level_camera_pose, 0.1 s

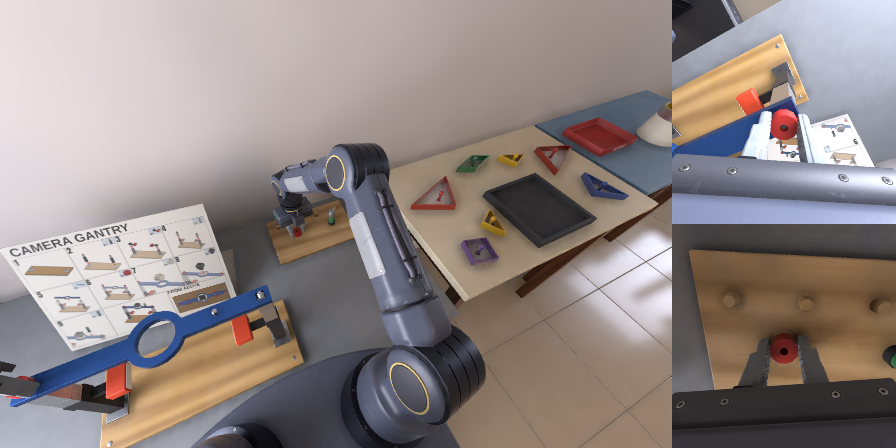R -131 732 557, 0 100 0, 85 0 53, 29. L -493 487 66, 0 100 1, -99 0 10, 27. Base. Camera 759, 0 78 63, 100 0 0
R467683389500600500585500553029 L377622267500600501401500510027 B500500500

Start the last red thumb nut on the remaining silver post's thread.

R467681389500600500585500553000 L377622266500600500401500510000
